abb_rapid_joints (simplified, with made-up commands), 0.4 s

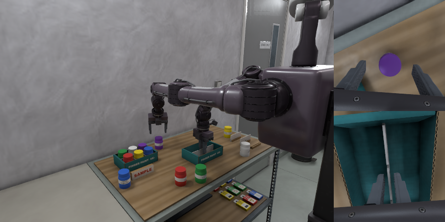R joints 97 0 -119 76 -64 13 75, 491 28 46, -1 -1 -100, -100 -5 1, 16. L joints 89 14 -95 34 -68 6 84, 729 172 123, 28 -14 -95, -46 -89 0, 80. Torso joints 803. Base. Camera -253 769 553, 80 -54 -26, -57 -82 -2
T_ROB_R: MoveAbsJ [97.0,-0.2,-118.9,76.5,-63.6,13.4,75.4], v10, fine, tool0;
T_ROB_R: g_MoveTo 15.7;
T_ROB_L: MoveAbsJ [88.8,14.2,-95.4,33.6,-67.5,6.3,84.2], v10, fine, tool0;
T_ROB_L: g_MoveTo 79.9;
Set_torso [803.4];
Set_base [0.0,0.0,0.0];

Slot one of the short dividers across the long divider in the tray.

T_ROB_R: MoveAbsJ [103.1,3.2,-114.2,81.5,-68.4,16.3,76.0], v200, fine, tool0;
T_ROB_R: g_MoveTo 25.8;
T_ROB_L: MoveAbsJ [88.8,14.3,-95.4,33.7,-67.6,6.2,84.2], v10, fine, tool0;
Set_base [0.0,-0.1,0.0];
